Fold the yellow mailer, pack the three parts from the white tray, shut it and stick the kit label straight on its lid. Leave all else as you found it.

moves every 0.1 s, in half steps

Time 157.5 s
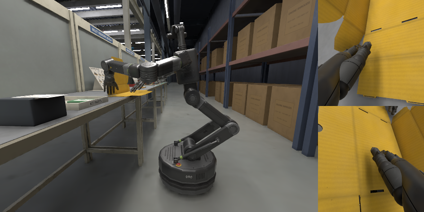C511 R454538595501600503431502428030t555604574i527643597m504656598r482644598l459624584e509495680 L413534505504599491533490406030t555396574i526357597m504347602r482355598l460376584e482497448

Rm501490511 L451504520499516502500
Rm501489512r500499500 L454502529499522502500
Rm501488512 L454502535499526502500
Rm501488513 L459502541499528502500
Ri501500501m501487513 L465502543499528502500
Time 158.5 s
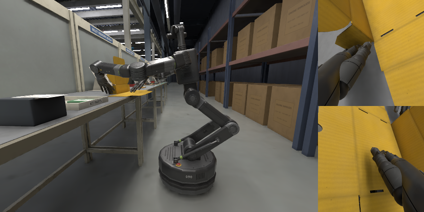C511 R454538595501600502431502428030t555604574i527643597m504655599r482644598l459624584e509495680 L397535518500600490500490400029t555396574i526357597m504348602r482355598l460376584e465494473

Lm500499500
Rm501485515
Rm501484515r500500499 Lm500498498
Rm501484516
Rm501483516r500501499 L501498503m501499498
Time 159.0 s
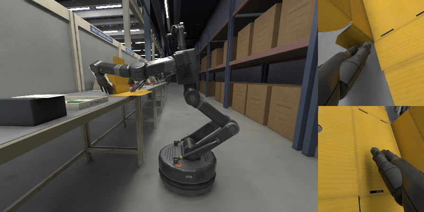C511 R454538595501600502431502428030t555604574i527643597m504655600r482644598l459624584e509495680 L397535518500600490500490400030t555396574i526357597m504347603r482355598l460376584e465494473

hold
Rm501483516 Lm501498497
Rm501482516
Rm501482517
hold
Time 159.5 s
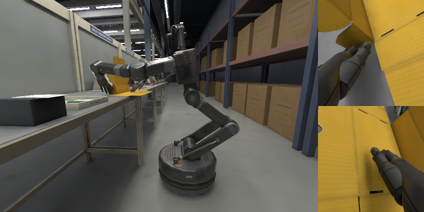C511 R454538595500600502431502428029t555604574i527643597m504654601r482645597l459624584e509495680 L397535519500600490500490400030t555396574i526357597m504347602r482355598l460376584e465494473

hold
Rm502482517 L504496512500504500500
L504496518500506500500
Rm502481517 L505498497500500500500i501499499
L506498464500488500500i501499499m500501501e514500465
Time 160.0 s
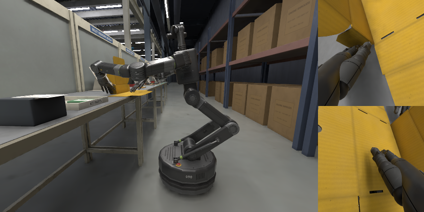C511 R454538595500600502431502428029t555604574i527643597m505654601r482645597l459624584e509495680 L398535519500600490499490400031t555396574i526356597m505345600r482355598l460376584e465494474

L517498444500476500500i501500499m500501502e528504436
Rm501481517 L527496444498472499500
Rm501481517 L536492449496470499500m500501501
L539484454494470498500
L539476458489470496500
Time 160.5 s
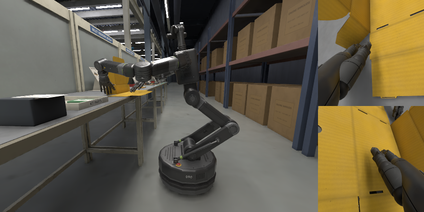C511 R454538594500600502431502428029t555604574i527643597m504654601r482645597l459624584e509495680 L405533507503599488522488403029t555396574i527357597m505347602r482355598l460376584e474495457

Rm501481517 L535470463485470495500
L534468469483470494500
Rm502480517 L532472475481470494500
L529478482480472489500
L525484489481472487500
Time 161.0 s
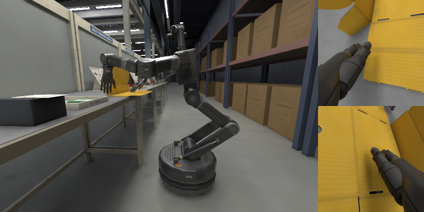C511 R454538594500600502431502428029t555604574i527643597m504653602r482645597l459624584e509495680 L413527498513596475545472415030t555396574i527357597m505347602r482355598l460376584e479491449

L523488495481472487500
L522492497482474490500
R507510504 L518504498487482494500
R506506502 L515516499
R506506502m502481517 L520516498499498497500
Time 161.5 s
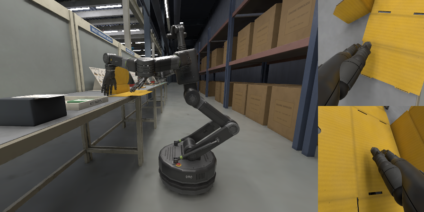C511 R454537594501600502431502428028t555604574i527643597m504652603r482645597l459624584e508495679 L419528497526591467557458429030t555396574i527357597m504346601r482355598l460376584e478489449

R507508504m502481517 L526504498
R508510507507496492500 L532500498498498499500
R508512509507494492500m502483514 L530500498498496499500
R509512511507492492500 L530500498498494499500m501502503
R509512511507492492500 L531500496499492497500
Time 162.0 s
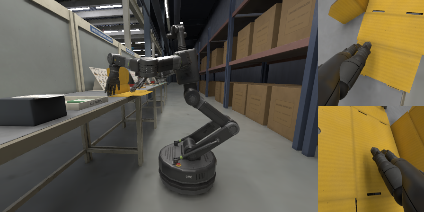C511 R454537595501600503434502425027t555604574i527643597m504651605r482645597l459624584e508494679 L426528496527591468560459431031t555396574i527357597m503344599r482355598l460376584e483490445

R507512511507492492500m502486513 L528500497499492497500
R506514508505492491500m502486512 L524496498501494498500m502504505
R506516508m502487512 L509476497m502505506
R506520506 L498454493500502500500m502505506e493478502
Rm502487511 L507448492505516504500m501503503
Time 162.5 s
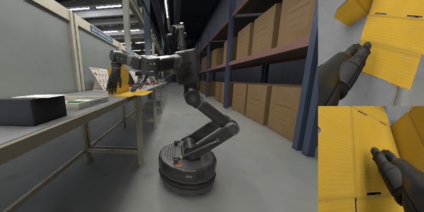C511 R454537596500600502437501423028t555604574i527643597m505651604r482645597l459624584e510494680 L429522495527591469561459432029t555396574i527357597m505348604r482355598l460376584e485488443

Rm502487511 L522454491510528508500m500499499
Rm501487511 L533462490514536509500m499498498
Rm501488511 L533466490512534508500m499498498
Rm501489511 L522478492507522504500
L509490499
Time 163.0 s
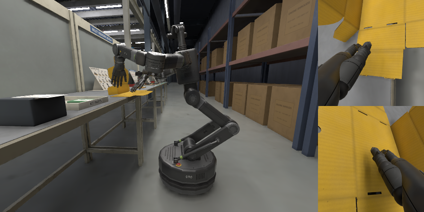C511 R454537596500600502437501423028t555604574i527643597m504652603r482645597l459624584e510494680 L435514493514595473544469416030t555396574i527357597m504347602r482355598l460376584e491485437

Rm501489510
hold
Rm501489510
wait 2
Rm501490510 Lt514509503i499502502m500501500
Lt530536517i497506506m500503502r501502501l501499499
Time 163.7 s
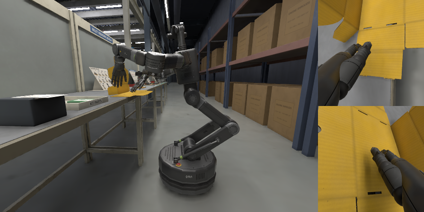C511 R454538596500600502437501423028t555604574i527643597m505652603r482645597l459624584e510494680 L435514493515595472544469416031t557398575i527357597m504347603r482355598l460376584e491485437

Lt523570533i495510509m500513506r502503502l504500500
Rm501490510 Lt489597539i495511508m500518505r504510505l507500500
Lt443603521m500518502r504509504l508499500
Rm501490510 Lt439575502
Lt457540490r501504501
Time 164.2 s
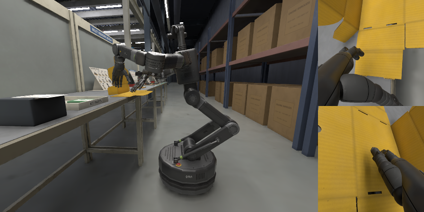C511 R454538596500600502437501423029t555604574i527643597m504653602r482645597l459624584e510494680 L435514493514595472544469416096t536520616i521370607m504369608r487366603l468375583e491485437

Lt480517490
Rm501491510 Lt492506494
Lt495502497
R504516501 L500494500t498501499
R504516501m501492509e489494488 L501488498502500501500e501498503
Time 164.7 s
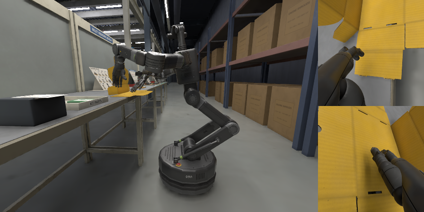C511 R454538596500600502437501423029t555604574i527643597m505653602r482645597l459624584e510494680 L435514493515595472544469416096t515536607i521370607m504370608r487369604l470377586e491485437

Rm501491509e492486487 L501480498e503494505
Re494480485 L500472500e502488507
Re495480484 L502468501e501482509
R505516504m501491508e498476482 L502464501e503476509
Rm501491509e499474483 L500460500499500502500e503470509
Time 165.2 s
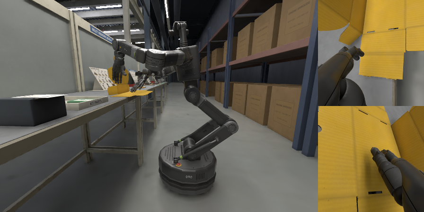C511 R454538596500600502437502423029t555604574i527643597m504654601r482645597l459624584e512489679 L436508493514595473545470416096t515537607i521370607m504370608r487369604l470377586e492481439

Rm501489510e498474482 L500460500e503470509
Re498474482 L500458500e501470511
Re498476480 L500456500e501468511
Rm501488511e498474480 L500458500e501466511
R505514504e498474480 L499460502e501466511
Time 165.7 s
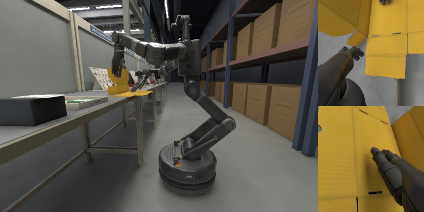C511 R454538596501600502437502423029t555604574i527643597m504654601r482645597l459624584e514482677 L435496493514595473545470416096t515537607i521370607m504370608r487369604l470377585e492473441

Rm501488512e498472480 L499464502e503466509
Re496474482 L500468500e504470508
Re495480484 L502472501501500498500e501478509
R507514504e494488487 L499480502e497488508
R505512504m502488512e493492489 L499486502e497494508
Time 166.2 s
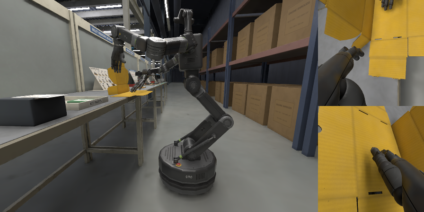C511 R454538595501600502437502423029t555604574i527643597m504654601r482645597l459624584e516476674 L436489493514595473545470416096t515537607i521370607m504370608r487369604l469376585e493467443

Le498500506
L500496500
Rm502488512
hold
hold
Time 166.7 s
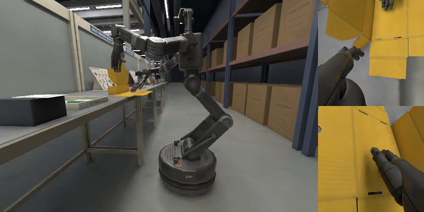C511 R454538595500600502436502423029t555604574i527643597m504653602r482645597l459624584e516476674 L435488493514595473545470416096t515537607i521370607m504370608r487369604l469376585e493467444

Rm502489512 L501508530503512505500t500496504i500505504m500504504r500505504l502505505
L502516558509524510500t500490508i500511509m500510509r500510509l502509510
R506514506m502489511 L504522575511530510500t500488509i500512510m500511510r500512510l502511511
R504514506510498491500m502490510 L503520573513528513500t500490507i500512509m500512509r500512509l501512510
R505514504 L502524575513528513500t500493504i500513508m500513508r500513508l500511508
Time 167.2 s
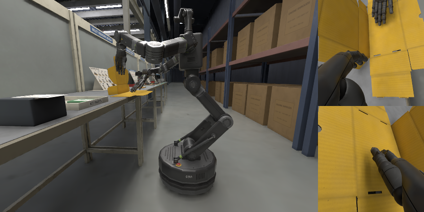C511 R454538596500600502437502423029t555604574i527643597m505654602r482645597l459624584e516476674 L435492506503598478530479407096t515525616i521382617m504381618r487381614l472388597e491471448

Rm502490510 L502522570513528513500t500495502i500513507m500513507r500513507l500510507
L501522572513530511500t500496502i500512506m500512505r500512505l500510506
L500522570513530511500t500495503i500511503m500512502r500511502
Rm502489511 L502524570513530513500t500493505i500510502m500511501r500510501l501507503
L502524570513528513500t500492504i500510500m500512500r500513500l501509504
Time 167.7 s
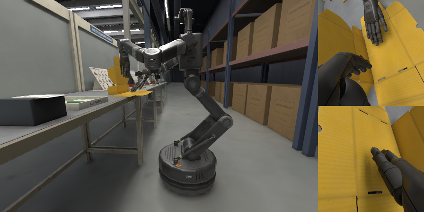C511 R454538596500600502437502423029t555604574i527643597m504654601r482645597l459624584e516476674 L435499527487599492504492400096t515516621i521403626m504402625r487401621l472404606e488478455

L502522570513528513500t500490504i500511500m500512500r500513500l500509503
L500524570511528510500t500488502i500511500m500511500r500511500l500507502
L500528563508520507500t500490501i500505500m500505500r500505500l500504501
L499534559506512506500t500489500i500504500m500504500r500503500
L499540554t500489500
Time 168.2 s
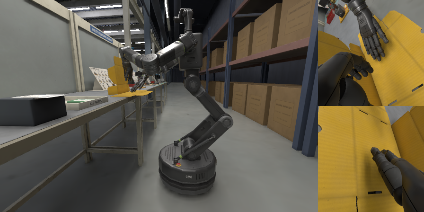C511 R454538596500600502437502423029t555604574i527643597m505654601r482645597l459624584e516476674 L435505543479598502487499401072t515501624i521414625m504414625r487413621l472412609e485485464

Rm501488511 L497542552t500496501i500503500
L495542551t501485501i500509500m500505500
L496544549t500497500i501500500m499500500
L496546539t500500499i500498500
Rm502488512 L496550524500500500500t500504499i500496500m500498500
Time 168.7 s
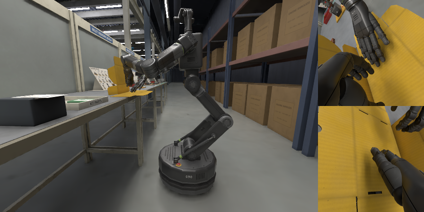C511 R454538596501600502437502422029t555604574i527643597m504654601r482645597l459624584e516476674 L433518556479598502486499401061t515492625i521416626m504416625r487414621l472413609e484490474

Rm502487513 L496554513t500501499i500498500m500499500
L496554507
Rm502487513 L497548503t500499500
R507514504 L497540503
R506514506 L499532504
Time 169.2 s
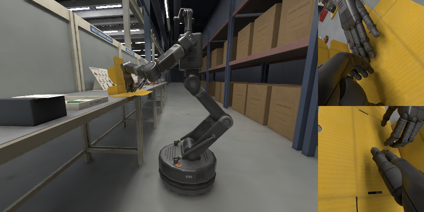C511 R454538596500600502437502422029t555604574i527643597m504654602r482645597l459624584e516476674 L433530558479598502486499401061t515491624i521415626m504415625r487414621l472413609e486495477

R508510509 L499526502
R516492514 L501520498
R529472520507500492500 Li500498500
R547468529501500496500
R562474536498498499500 L501518498i500497500
